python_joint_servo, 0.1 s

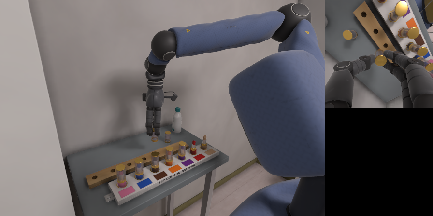R joints 143 20 -110 114 -69 46 33, 580 14 116, -2 1 -100, -87 49 2, 16, tips 0 -18 176, 15 20 178, -15 20 178. Torso joints 318. Base. Camera -24 258 469, 85 -39 -37, -41 -91 2
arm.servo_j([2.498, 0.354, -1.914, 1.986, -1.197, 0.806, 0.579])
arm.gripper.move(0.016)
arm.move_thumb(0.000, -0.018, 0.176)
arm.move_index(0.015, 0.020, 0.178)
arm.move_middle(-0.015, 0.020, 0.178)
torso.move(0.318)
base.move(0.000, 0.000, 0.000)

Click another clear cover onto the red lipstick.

arm.servo_j([2.541, 0.433, -1.921, 2.056, -1.220, 0.837, 0.549])
arm.gripper.move(0.001)
arm.move_thumb(0.000, 0.007, 0.163)
arm.move_index(0.015, -0.001, 0.169)
arm.move_middle(-0.015, -0.001, 0.169)
